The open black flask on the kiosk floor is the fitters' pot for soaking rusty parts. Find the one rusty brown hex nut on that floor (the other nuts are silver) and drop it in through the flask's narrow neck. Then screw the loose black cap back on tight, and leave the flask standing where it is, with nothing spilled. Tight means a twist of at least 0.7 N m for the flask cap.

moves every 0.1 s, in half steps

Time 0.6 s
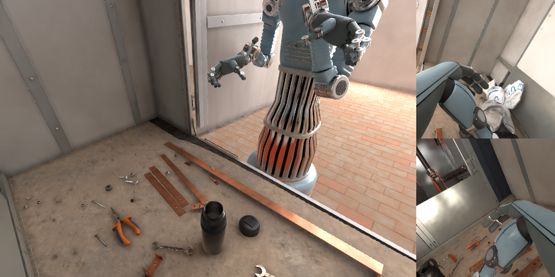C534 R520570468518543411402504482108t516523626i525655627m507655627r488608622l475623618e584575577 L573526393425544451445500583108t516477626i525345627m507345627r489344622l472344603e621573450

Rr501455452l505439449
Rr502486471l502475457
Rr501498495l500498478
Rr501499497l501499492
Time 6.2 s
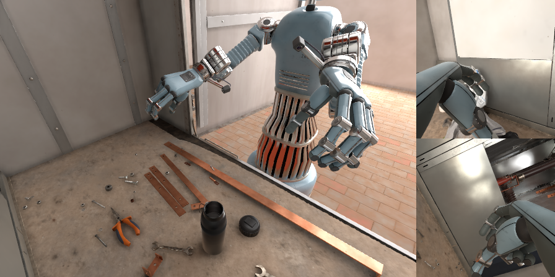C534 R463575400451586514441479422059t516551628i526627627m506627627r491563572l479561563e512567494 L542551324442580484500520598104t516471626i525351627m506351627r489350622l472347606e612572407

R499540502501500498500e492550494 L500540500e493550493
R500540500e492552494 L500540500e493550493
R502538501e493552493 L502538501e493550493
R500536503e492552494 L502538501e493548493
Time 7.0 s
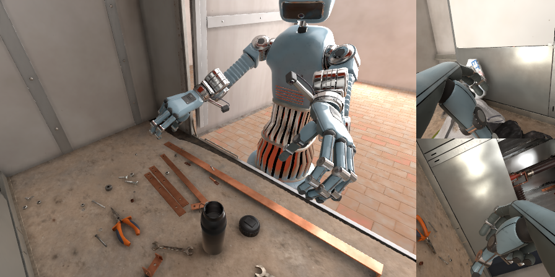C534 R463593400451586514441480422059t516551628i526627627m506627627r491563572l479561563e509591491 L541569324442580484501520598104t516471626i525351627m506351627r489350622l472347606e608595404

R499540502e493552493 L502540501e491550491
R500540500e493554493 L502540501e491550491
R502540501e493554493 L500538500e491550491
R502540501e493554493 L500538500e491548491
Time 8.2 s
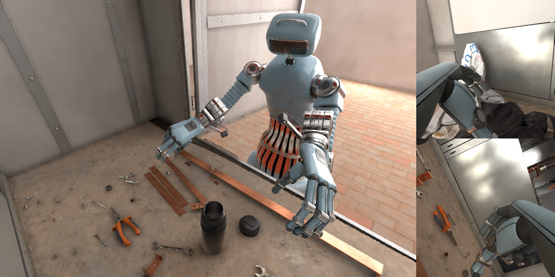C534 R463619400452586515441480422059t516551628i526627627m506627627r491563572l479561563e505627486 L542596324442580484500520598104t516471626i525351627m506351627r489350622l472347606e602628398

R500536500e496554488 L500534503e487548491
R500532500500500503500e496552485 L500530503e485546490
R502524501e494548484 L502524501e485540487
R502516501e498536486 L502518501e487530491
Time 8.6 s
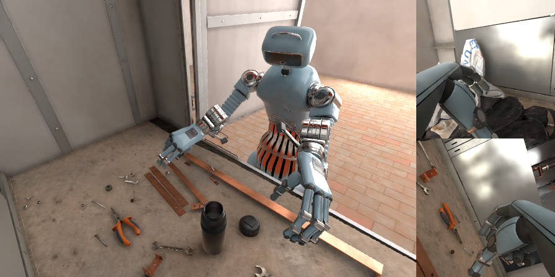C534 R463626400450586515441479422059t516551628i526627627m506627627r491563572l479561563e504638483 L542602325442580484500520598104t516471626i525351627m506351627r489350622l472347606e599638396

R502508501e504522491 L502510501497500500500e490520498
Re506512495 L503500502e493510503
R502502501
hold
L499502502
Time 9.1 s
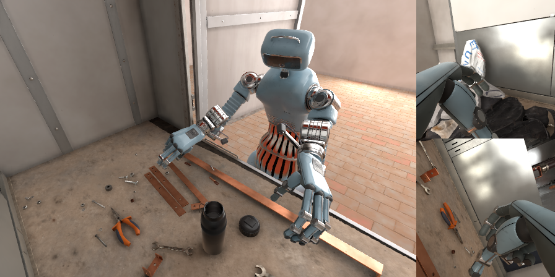C534 R464626400450586514441479422059t516551628i526627627m506627627r491563572l479561563e504641481 L542602325441579483500522598104t516471626i525351627m506351627r489350622l472347606e597641395

hold
Rt500501500i500499500m500499500
R494504498497502498500t500512499i500488500m500488500
R485508497496502495500
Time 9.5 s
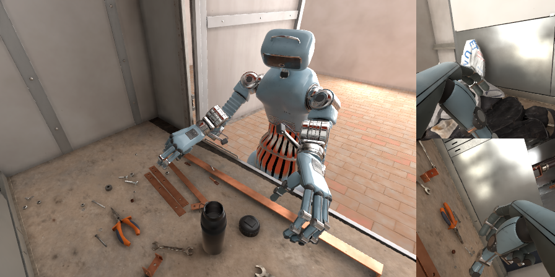C534 R463627400451586514440479422054t516553628i526625627m506624627r491563572l479561563e504641481 L542602325441579483500521598104t516471626i525351627m506351627r489350622l472347606e597641396

R473514493495504489500t500512499i500488500m500488500
R459520488494506481500t500502500i500499500m500499500
R445526484490508476500t500507499i499495499m500496499r500500497l501500498
R434530483488508472500t500502500i500498500m500499500r500500499l501500500
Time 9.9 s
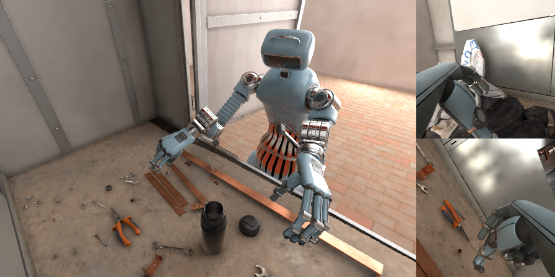C534 R455631397464592512435484426034t516564627i526615627m506614627r491563571l480561562e504639479 L542603325441579483500521598104t516471626i525351627m506351627r489350622l472347606e597641396

R429536482486508471500t500509499i499494499m500494499r500500497l501500498
R429540479488510472500t500501500i500500501m500499501r500501501l500500501
R431542480488510475500t500506499i500496500m500496500r500500499l500500499
R431544480489508478500t500498500i501500501m500500501r499500502l500500502
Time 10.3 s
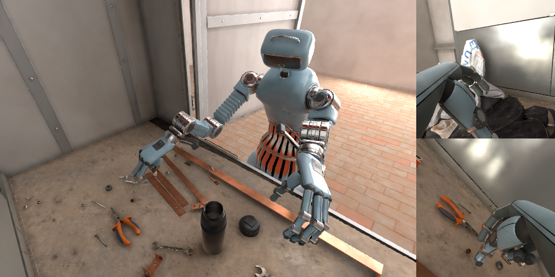C534 R440640392486599506427493432025t516569626i525611627m506610627r491563571l479561562e502634476 L542603325441579483500521598104t516471626i525351627m506351627r489350622l472347606e597641396

R437544482491506481500l501500501
R447540485490506486500i500501500
R458532490492504490500
R470522494495502494500
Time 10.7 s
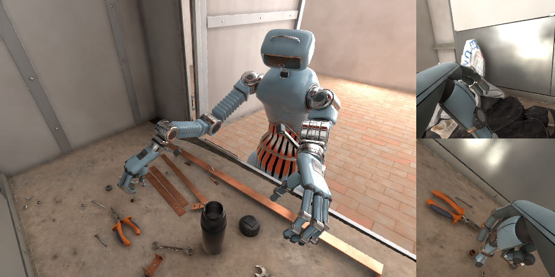C534 R429650389499600501424500435026t516568626i526610627m506610628r490563572l479561563e499626472 L542603325441579483500521598104t516471626i525351627m506351627r489350622l472347606e597641396

R483510496497502498500
hold
hold
hold
hold
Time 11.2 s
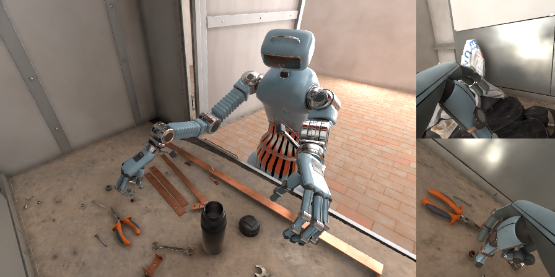C534 R427651388500600499423500436026t516567626i525610627m506610628r490563572l479561563e499625471 L542603325441579483500521598104t516471626i525351627m506351627r489350622l472347606e597641396

R496498499
R491498499
R487500498
R485504497
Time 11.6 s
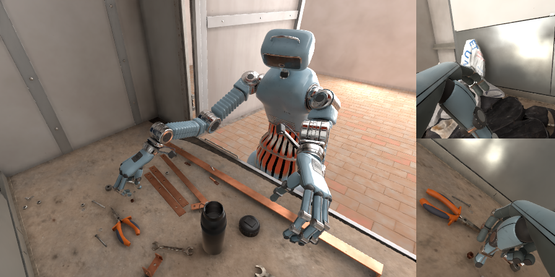C534 R425651388500600499423500436026t516567626i525610627m506610628r490563572l479561563e498623471 L542603325441579483500521598104t516471626i525351627m506351627r489350622l472347606e597641396

R488506496
R492506497
hold
hold
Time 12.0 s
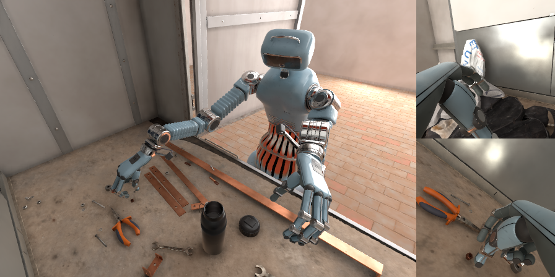C534 R423653387500600499423500436026t516567626i525610627m506610628r490563572l479561563e498621470 L542603325441579483500521598104t516471626i525351627m506351627r489350622l472347606e597641396

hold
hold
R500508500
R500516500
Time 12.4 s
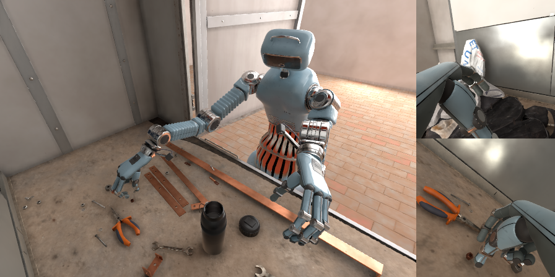C534 R423654387500600499423500436026t516567626i525610627m506610628r490563572l479561563e498621470 L542603325441579483500521598104t516471626i525351627m506351627r489350622l472347606e597641396

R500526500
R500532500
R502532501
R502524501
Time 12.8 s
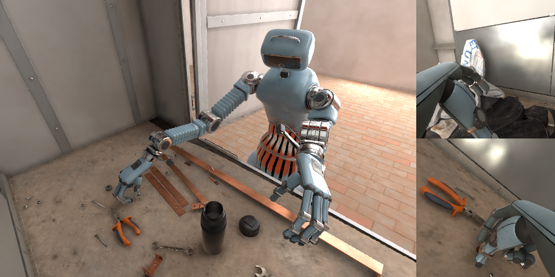C534 R423661387500600500423500436026t516567626i525610627m506610628r490563572l479561563e499623470 L542603325441579483500521598104t516471626i525351627m506351627r489350622l472347606e597641396

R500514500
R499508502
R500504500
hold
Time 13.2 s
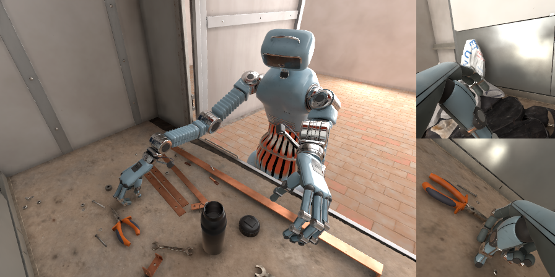C534 R423663387500600499423500436026t516567626i525610627m506610628r490563572l479561563e499623470 L542603325441579483500521598104t516471626i525351627m506351627r489350622l472347606e597641396

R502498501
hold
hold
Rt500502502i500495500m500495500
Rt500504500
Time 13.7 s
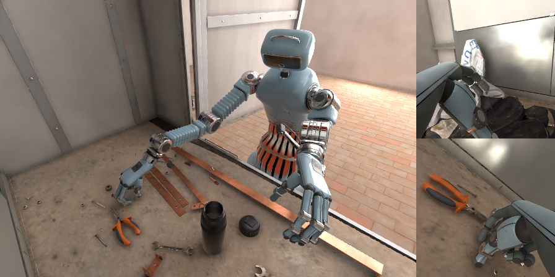C534 R423662387500600499423500436025t516568627i525610627m506609628r490563572l479561563e499623470 L542603325441579483500521598104t516471626i525351627m506351627r489350622l472347606e597641396

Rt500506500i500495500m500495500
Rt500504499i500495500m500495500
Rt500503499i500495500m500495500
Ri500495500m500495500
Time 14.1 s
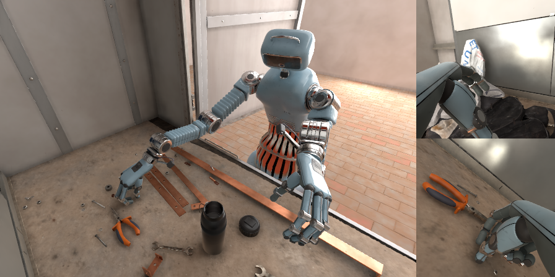C534 R423662387500600499423500436011t517574627i525603627m506602628r490563572l479561563e499623470 L542603325441579483500521598104t516471626i525351627m506351627r489350622l472347606e597641396

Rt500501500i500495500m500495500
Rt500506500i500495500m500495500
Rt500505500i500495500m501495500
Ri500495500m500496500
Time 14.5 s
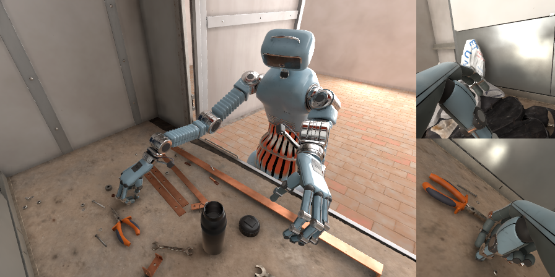C534 R423662387500600499423500436001t517578627i526596627m507596628r490563572l479561563e499623470 L542603325441579483500521598104t516471626i525351627m506351627r489350622l472347606e597641396

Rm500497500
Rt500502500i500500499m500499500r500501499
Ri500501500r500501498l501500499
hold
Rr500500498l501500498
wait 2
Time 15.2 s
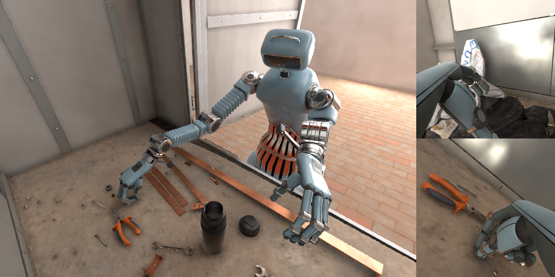C534 R423662387500600499423500436000t517581626i526595627m507594628r491563570l479561561e499623470 L542603325441579483500521598104t516471626i525351627m506351627r489350622l472347606e597641396

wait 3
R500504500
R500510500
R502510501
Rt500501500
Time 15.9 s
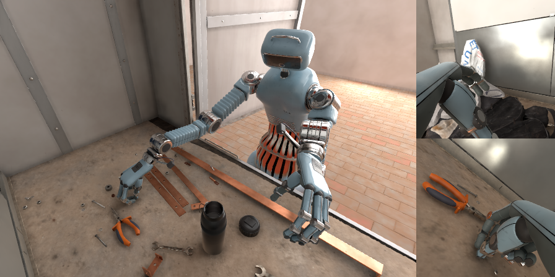C534 R423663387500600499423499436000t517581626i526595627m507594628r491563570l479561561e499623470 L542603325441579483500521598104t516471626i525351627m506351627r489350622l472347606e597641396

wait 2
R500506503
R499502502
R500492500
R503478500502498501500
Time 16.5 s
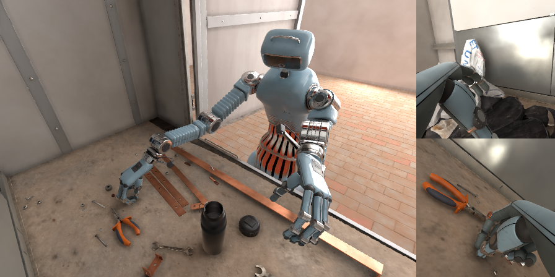C534 R423662387500600500423500436000t517581626i526595627m507594628r491563570l479561561e499623470 L542603325441579483500521598104t516471626i525351627m506351627r489350622l472347606e597641396

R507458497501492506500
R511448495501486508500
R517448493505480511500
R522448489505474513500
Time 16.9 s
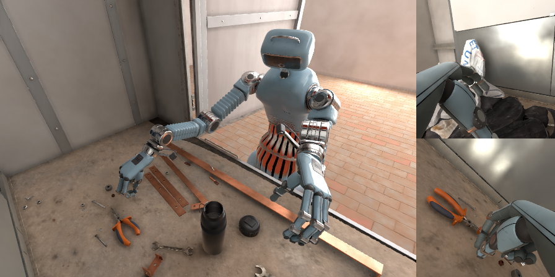C534 R426651386493600502432496427000t517582626i526595627m507594628r491563570l479561561e498623471 L542603325441579483500521598104t516471626i525351627m506351627r489350622l472347606e597641396

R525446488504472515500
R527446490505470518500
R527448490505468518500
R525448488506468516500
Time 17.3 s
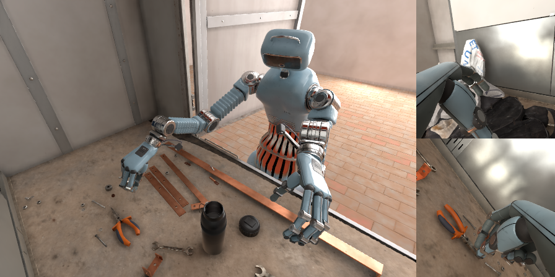C534 R431639383479598502452491413000t517582626i526595627m507594628r491563570l479561561e497624473 L542603325441579483500521598104t516471626i525351627m506351627r489350622l472347606e597641396

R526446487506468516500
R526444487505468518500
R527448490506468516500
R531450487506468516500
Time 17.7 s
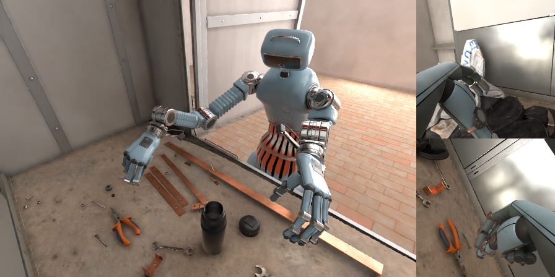C534 R436627380465594500477491403000t517582626i526595627m507594628r491563570l479561561e494620474 L542603325441579483500521598104t516471626i525351627m506351627r489350622l472347606e597641396

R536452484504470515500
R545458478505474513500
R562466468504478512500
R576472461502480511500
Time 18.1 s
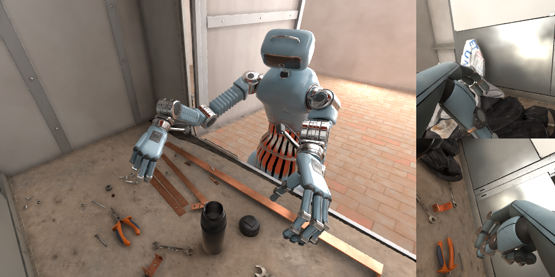C534 R448619374456590495497493400000t517582626i526595627m507594628r491563570l479561561e494616472 L542603325441579483500521598104t516471626i525351627m506351627r489350622l472347606e597641396

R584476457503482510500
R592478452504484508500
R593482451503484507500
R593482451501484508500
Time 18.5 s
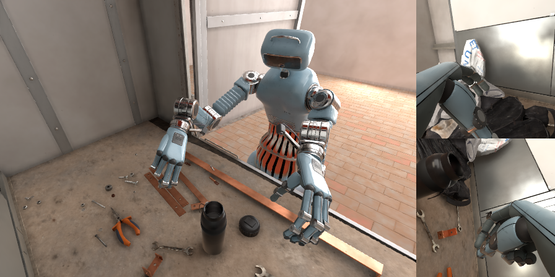C534 R467614363451587491510495401000t517582626i526595627m507594628r491563570l479561561e499615465 L542603325441579483500521598104t516471626i525351627m506351627r489350622l472347606e597641396

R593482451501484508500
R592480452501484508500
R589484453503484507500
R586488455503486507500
